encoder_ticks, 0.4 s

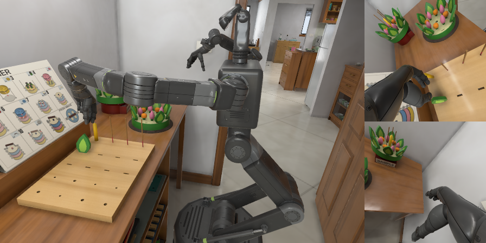R joints 79 109 -37 136 92 -89 52, 283 -412 273, 0 0 -100, 93 -37 0, 96, tips 15 -12 123, 21 106 124, 4 106 125, -13 107 122, -28 104 102. L joints 104 39 -97 58 115 -81 -59, 587 284 145, -6 27 -96, -22 93 28, 20, tips 15 -30 125, 24 -65 126, 7 -64 125, -10 -40 66, -22 -39 59. Torso joints 250. Base. Camera 25 1026 536, 20 -89 -40, -97 -24 5
2944,3291,1629,3598,3100,1036,2635,96,15,-12,123,21,106,124,4,106,125,-13,107,122,-28,104,102,3227,2488,940,2707,3353,1123,1380,20,15,-30,125,24,-65,126,7,-64,125,-10,-40,66,-22,-39,59,250,0,0,2048

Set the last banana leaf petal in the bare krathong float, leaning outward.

2945,3291,1632,3597,3101,1034,2635,96,15,-12,123,21,106,124,4,106,125,-13,107,122,-28,104,102,3200,2476,924,2629,3377,1096,1198,19,15,-29,125,24,-65,126,7,-64,125,-10,-40,66,-21,-40,59,249,0,0,2048
